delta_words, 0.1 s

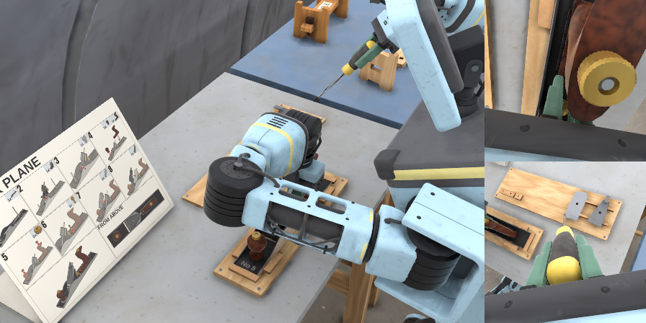R 291 762 1339, -65 76 -4, -5 1 100, 29. L 125 978 1057, 0 100 0, 85 0 -53, 8. Base. Camera 1025, 0 63 78, 100 0 0

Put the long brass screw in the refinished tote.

R right 0 tipaway 0 close 29 L open 6 B500500500
